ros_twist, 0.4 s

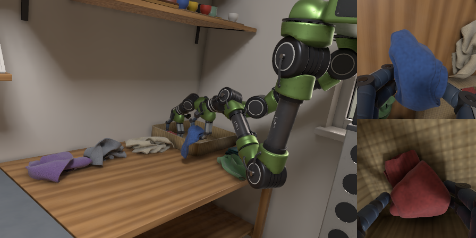R 816 -109 36, 18 -1 -98, -98 14 -17, 78, tips 0 -48 146, 12 47 147, -12 47 147. L 518 75 153, 31 -1 -95, 95 0 31, 24, tips 0 21 145, 12 -21 147, -12 -19 147. Base. Camera -283 1156 533, 63 -74 -23, -74 -66 13

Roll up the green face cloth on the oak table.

right_twist: {linear: {x: 0.000, y: -0.001, z: 0.002}, angular: {x: 0.00, y: 0.00, z: 0.00}}
right_gripper: {position: 0.089}
right_thumb: {thumb_x: 0.000, thumb_y: -0.013, thumb_z: 0.000}
right_index: {index_x: 0.000, index_y: 0.013, index_z: 0.000}
right_middle: {middle_x: 0.000, middle_y: 0.013, middle_z: 0.000}
left_twist: {linear: {x: 0.000, y: 0.000, z: 0.000}, angular: {x: 0.00, y: 0.00, z: 0.00}}
left_gripper: {position: 0.023}
left_thumb: {thumb_x: 0.000, thumb_y: 0.000, thumb_z: 0.000}
left_index: {index_x: 0.000, index_y: 0.000, index_z: 0.000}
left_middle: {middle_x: 0.000, middle_y: 0.000, middle_z: 0.000}
cmd_vel: {linear: {x: 0.000, y: 0.000}, angular: {z: 0.000}}
